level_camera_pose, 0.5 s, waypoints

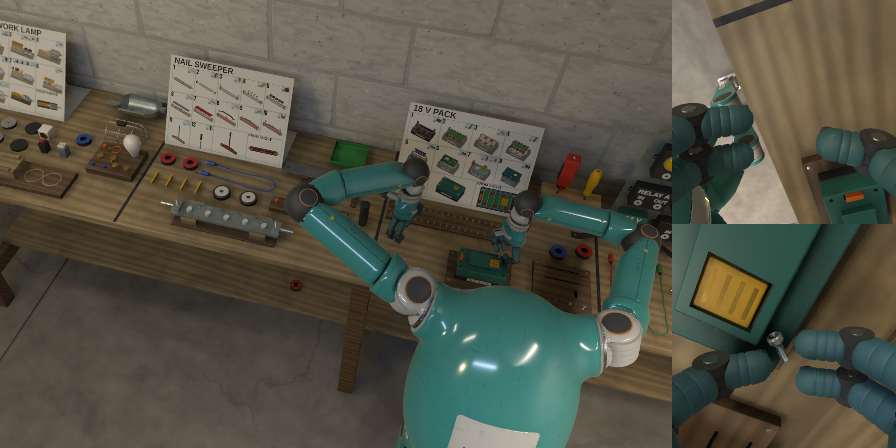R 574 1411 1109, -2 100 5, -31 -5 95, 12, tips 0 -15 130, 12 14 131, -12 14 131. L 263 1313 1099, 0 100 0, 56 0 83, 33, tips 0 26 129, 12 -24 131, -12 -24 131. Base. Camera 1485, 5 76 65, 100 -6 0
R643853527498600505469495595012t500500500i500500500m500500500 L566828525500600500556500583033t500500500i500500500m500500500 B500500500

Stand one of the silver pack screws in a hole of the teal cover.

R642853527496600505442494581012t500499500 L566828525500600500556500583034
